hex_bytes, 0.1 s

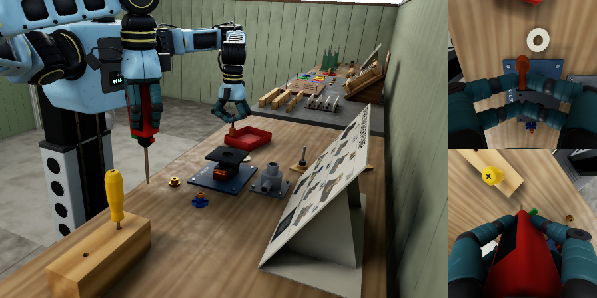R -143 204 606, 1 100 3, -35 -3 94, 17, tips 19 -16 129, 19 17 130, -19 18 130, -19 -17 130. L 37 343 1012, 1 100 -1, 91 -1 -41, 3, tips 19 9 109, 19 -10 109, -19 -6 107, -19 6 107. Base. Camera 1326, 2 39 92, 100 -5 0

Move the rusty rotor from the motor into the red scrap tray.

800800800800800800FB88008008008008008008008008008008008008FE7A881B8098047E5FFF800800800800800800800800800800800800800800800
